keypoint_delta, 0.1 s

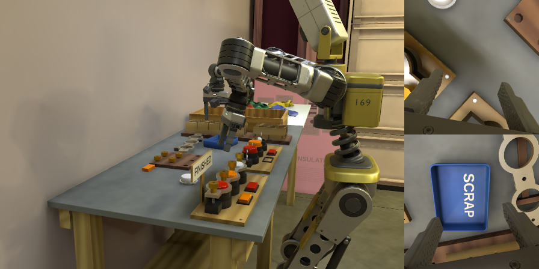R 64 290 1606, 0 100 0, -95 0 32, 79. L 77 317 1225, -28 96 -5, -19 0 98, 72. Base. Camera 417, 0 22 97, 100 0 0

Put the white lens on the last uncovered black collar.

R500500500500500500500501500 L448506463523506503523505503 B500500500
